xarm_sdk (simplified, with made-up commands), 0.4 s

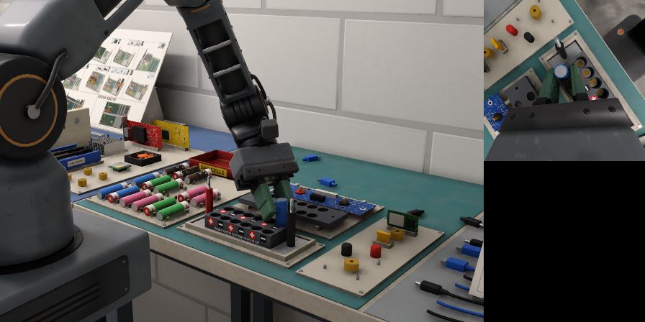R 459 -112 855, -35 -59 -73, -86 51 0, 22. Base. Camera -319 -603 1213, 78 56 -29, 58 -81 -1
arm.set_servo_cartesian([458.9, -112.1, 855.1, 179.9, -43.2, -120.7])
arm.set_gripper_position(203)
base.move(0.0, 0.0, 0.0)

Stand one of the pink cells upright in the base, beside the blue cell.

arm.set_servo_cartesian([460.3, -112.0, 887.0, 179.1, -43.6, -119.2])
base.move(0.1, 0.0, 0.0)
